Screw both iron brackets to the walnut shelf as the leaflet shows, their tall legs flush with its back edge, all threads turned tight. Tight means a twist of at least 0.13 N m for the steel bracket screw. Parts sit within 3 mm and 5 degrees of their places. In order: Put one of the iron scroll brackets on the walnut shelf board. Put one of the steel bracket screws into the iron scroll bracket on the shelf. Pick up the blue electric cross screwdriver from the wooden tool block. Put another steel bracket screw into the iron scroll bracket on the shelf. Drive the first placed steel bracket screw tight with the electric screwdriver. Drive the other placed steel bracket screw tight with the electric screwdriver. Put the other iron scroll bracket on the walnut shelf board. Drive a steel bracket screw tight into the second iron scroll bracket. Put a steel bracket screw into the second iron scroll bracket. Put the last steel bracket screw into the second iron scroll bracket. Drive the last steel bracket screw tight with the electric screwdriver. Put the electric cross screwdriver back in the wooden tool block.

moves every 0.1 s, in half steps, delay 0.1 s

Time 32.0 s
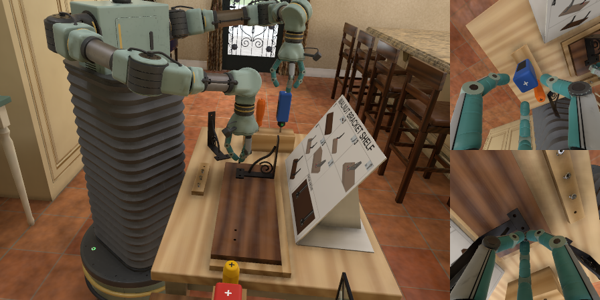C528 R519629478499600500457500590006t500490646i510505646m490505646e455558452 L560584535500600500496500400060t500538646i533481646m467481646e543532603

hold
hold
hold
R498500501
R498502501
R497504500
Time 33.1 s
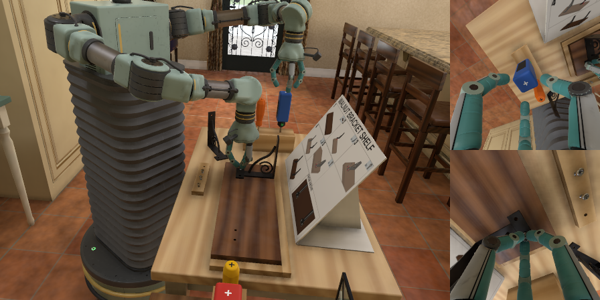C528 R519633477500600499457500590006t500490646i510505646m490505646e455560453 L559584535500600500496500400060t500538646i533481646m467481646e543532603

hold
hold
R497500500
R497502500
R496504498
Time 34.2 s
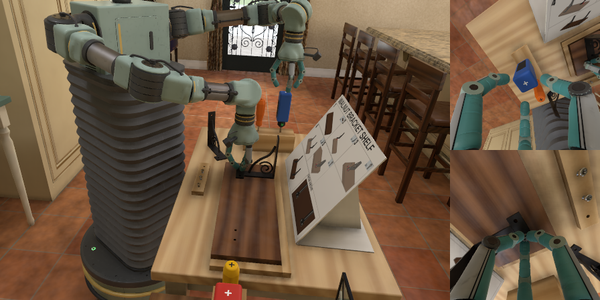C528 R519635477500600499457500590006t500489646i510506646m490505646e455561453 L559584535500600500496500400060t500538646i533481646m467481646e543532603

Rt500498500i501501500m499501500 L494548499
Rt500497500i502501500m498501500 L494562499
Rt500496499i503502499m496502499 L497572500
R497494500t500501500i500500499m500500499 L497574500499498498500
R494476499t500494500i505503500m495503500 L497576500
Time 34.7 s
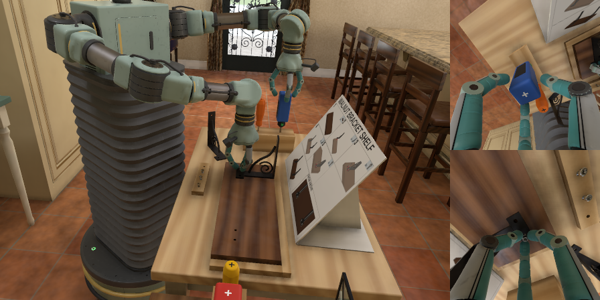C528 R519635477500600499457500590013t500486646i513507646m487507646e455561453 L559596535500600500496500400060t500538646i533481646m467481646e544539603

R487456500 L496574501t500496500i497502500m503502500
R454450501t500494500m496503501 L496566501t500495500i496502500m504502500
R419458502 L496552501t500495500i496502500
R389476500502500499500i501501500 L496532498t500495500i496502500m504502500
R379496501 Lt500495500i496502500m503502500
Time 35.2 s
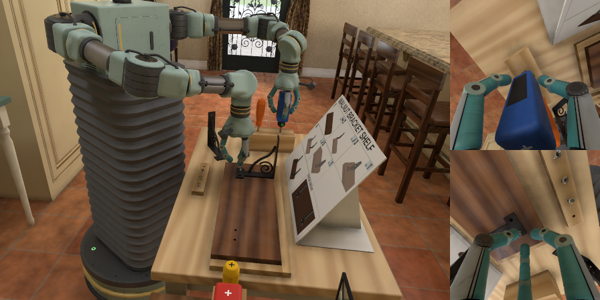C528 R511627478500600499457501590023t500480646i517510646m483510647e448556444 L559611535500600500497500400051t500533646i529483646m470483646e544546604

R388512501 Lt500495500i496502500m503502500
R404524503 Lt500495500i500499500m499500500
R429534504 Lt500495498i493504498m507504498
R450540502 Lt500483493i477514489m524514490
R471530503 Lt500473485i463522476m537521477
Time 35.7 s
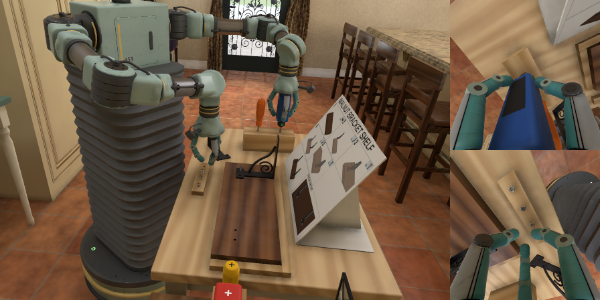C528 R491631478501600500457500590024t500480646i517510646m483510647e436560434 L559612534500600500497500400044t500527646i526485646m472484646e544547604

Lt500469482i461522472m539521473
Lt500470483i462520473m539520474
R496498498 Lt500471484
Li461520473
hold
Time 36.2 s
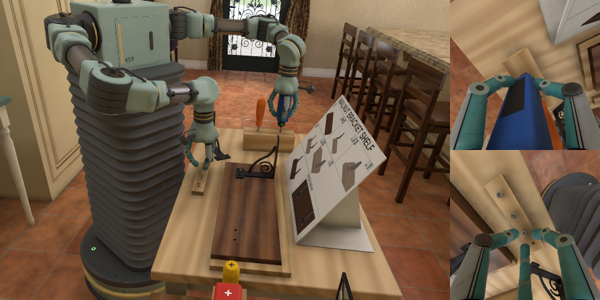C528 R489635478500600500457500590024t500480646i517510646m483510647e436562434 L559612534500600500497500400039t500525645i525487646m474486645e544547604

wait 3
L496494501
L494492499
hold
hold
R496504501
R496512501
R497516500
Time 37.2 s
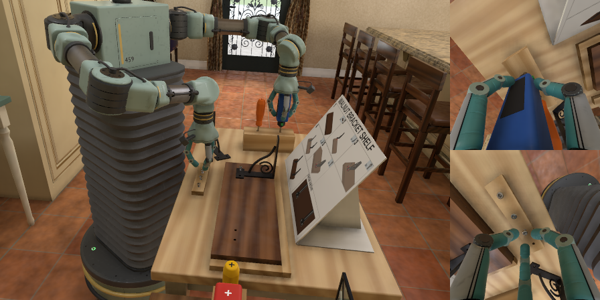C528 R488636478500600500457500590024t500480646i517510646m483510647e435562434 L559612534500600500497500400039t500525645i525487646m474486645e544546604

R498518501t500504500i497498500m504498500 L497494500t500472485i461519473m539519474
R498516501i496497500
R497514500t500505500m505497500
R497508500t500505500i496497500m505497500
Rt500504500i496498500m505497500
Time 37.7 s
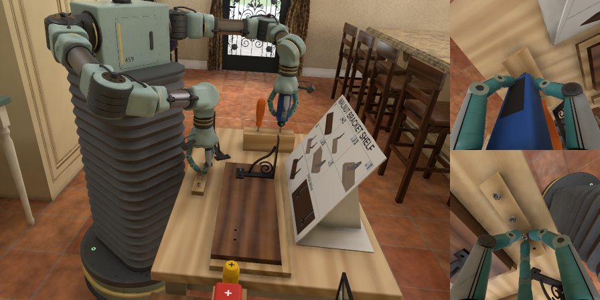C528 R489639478500600500457500590013t500486646i513507647m488507647e435565435 L559612534500600500497500400039t500524645i525486646m474485645e544546603

Rt500505500i496498500m505497500
Rt500505500i496498500m505497500
Rt500501500i498499499m503498499
Rt500503497i494496496m507496495 Li460518473
Rt500504497i492495495m508495494
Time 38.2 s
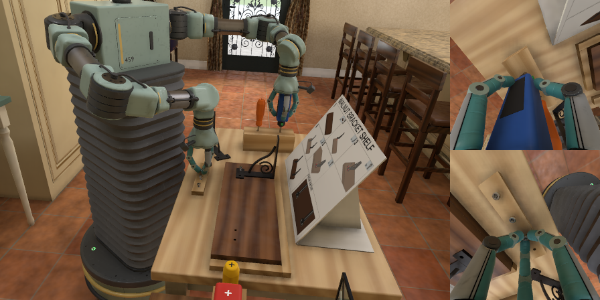C528 R489639478500600500457500590007t500488647i511506647m491505647e435565435 L559612534500600500497500400039t500524645i525486646m474485645e544546603

Rt500505497i493496496m507496495
Rm506497497
hold
Lm540519473
hold
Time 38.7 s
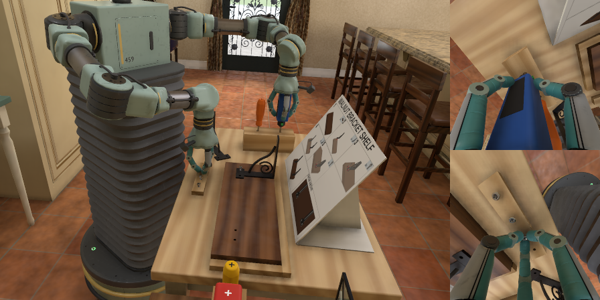C528 R489640478500600500457500590006t500488646i511506646m491505647e435565435 L559612534500600500497500400039t500524645i525486646m474485645e544546603

R497484500
R499460498
R521436494 Lt500474486i460519472m540518473
R554426481
R589432473
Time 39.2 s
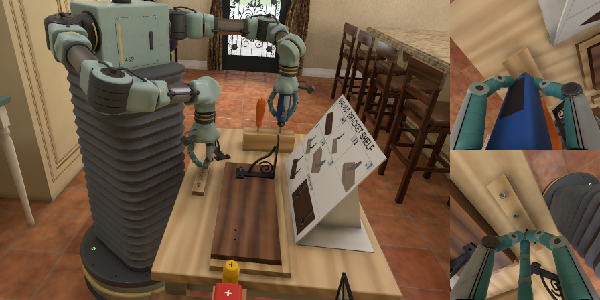C528 R492631477500600500457500590006t500488646i510506646m491505647e437559435 L559612534500600500497500400039t500524645i525486646m474485645e544546603

R614446466
R616468465
R606488468t500504498i495497498m505497497
R578512475m506497497
R547536485t500505498i494496497m506496496
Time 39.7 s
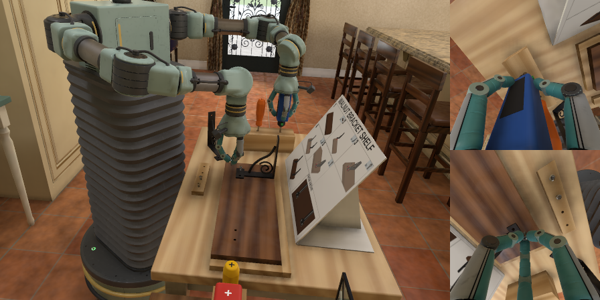C528 R515625470500600500457499590006t500488646i510506646m491505647e450554446 L559612534500600500497500400039t500524645i525486646m474485645e544546603

R519542492
R505528496
Lt500474487i459518472m541518473
hold
hold
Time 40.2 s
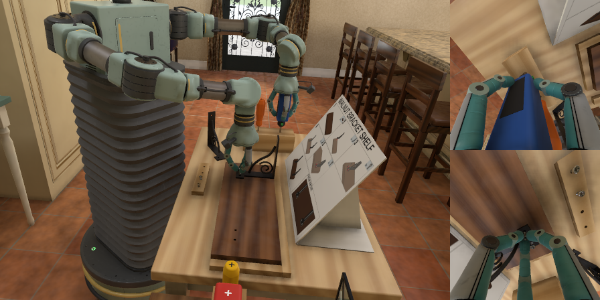C528 R518631469500600500457500590006t500488646i511506646m492504646e452558448 L559612534500600500497500400039t500524645i525486646m474485645e544546603

R498500501
R498502501
R498504501
R496506501m505497497
R496506501
R496504501 Lt500475487i458518471m541519472
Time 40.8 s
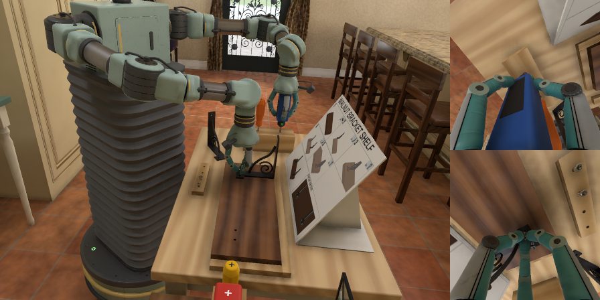C528 R519633469500600500457500590006t500488646i511506646m492505646e452559449 L559612534500600500497500400039t500524645i525486646m474485645e544546604

R497502500
hold
Rt500504498i495496497m505498498
Ri496497497m503498498
hold
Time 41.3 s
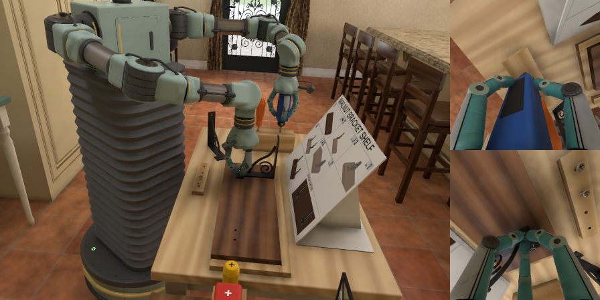C528 R519634469500600500457500590006t500488646i511505646m491505646e452559449 L559612534500600500497500400039t500524645i525486646m474485645e544546604

hold
R496498501t500503498i496497498
R496502501
R496504501
R496504501 Lt500476488i458518470m542518471
